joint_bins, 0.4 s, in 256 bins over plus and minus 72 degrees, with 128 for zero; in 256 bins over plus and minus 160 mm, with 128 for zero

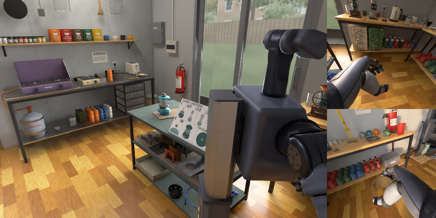R joints 9 49 -54 140 -21 -115 155, 390 -280 897, 69 2 -72, 3 -100 0, 64, tips 15 7 124, 21 85 125, 4 88 125, -13 86 121, -28 83 110. L joints -2 39 -75 136 -47 -91 139, 303 92 841, 51 -46 -72, -67 -74 0, 40, tips 15 -19 124, 21 -74 125, 4 -75 125, -13 -75 121, -27 -77 109. Torso joints 719. Base. Camera -277 -676 1503, -6 94 -35, 100 6 -1

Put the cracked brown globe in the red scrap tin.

128 128 128 128 128 128 128 131 128 128 128 128 128 128 128 128 128 128 128 128 128 128 128 128 128 128 128 128 128 128 107 128 128 128 128 128 128 128 128 128 128 128 128 128 128 128 128 166 129 134
